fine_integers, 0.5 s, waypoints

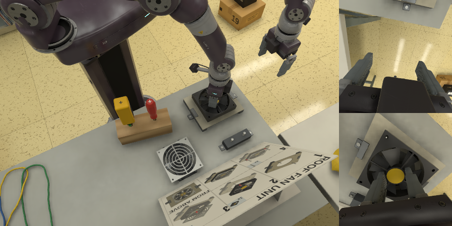R 402 128 59, 1 0 -100, -47 88 0, 41. L 475 329 153, 1 0 -100, -96 29 -1, 94. Base. Camera 642 -280 821, -36 29 -88, 69 72 -5
40176,12765,5886,-7548,30424,-31,4097,47455,32915,15280,-18614,25204,-87,9400,0,0,0

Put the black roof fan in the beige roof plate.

40116,12786,5424,-7527,30414,50,3111,47445,32926,15278,-18647,25187,-111,9400,13,21,2
